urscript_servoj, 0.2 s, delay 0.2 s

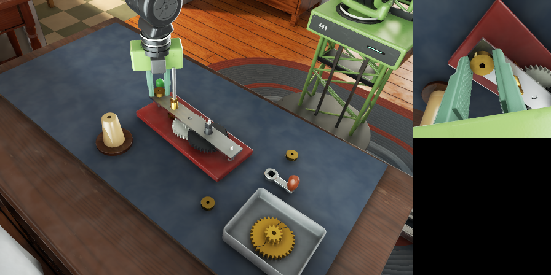R joints 7 44 94 0 42 -63, 906 -109 69, 0 0 -100, -82 57 0, 27. Torso joints 583. Camera 1302 413 606, -51 -46 -73, -71 71 5
servoj([0.1288, 0.7716, 1.6468, 0.0019, 0.7268, -1.0909])
rq_move(189)
set_torso([0.583])

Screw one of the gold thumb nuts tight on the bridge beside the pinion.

servoj([0.1284, 0.7723, 1.6446, 0.0019, 0.7281, -1.0275])
rq_move(152)
